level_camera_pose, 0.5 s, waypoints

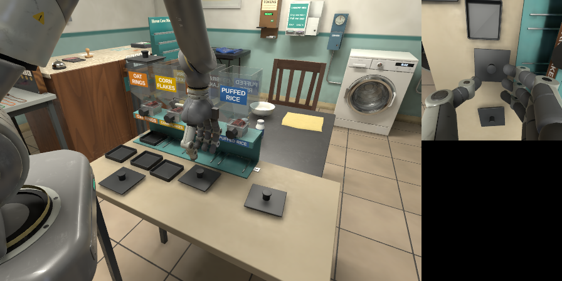R -35 391 650, -1 100 0, 52 0 86, 39, tips 0 -33 176, 30 30 178, 0 30 178, -30 30 178. Base. Camera 512, 0 48 88, 100 0 0
R491598412499600500552500586039t500500500i500500500m500500500r500500500 B500500500

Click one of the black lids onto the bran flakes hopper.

R491619412500600500552500586040
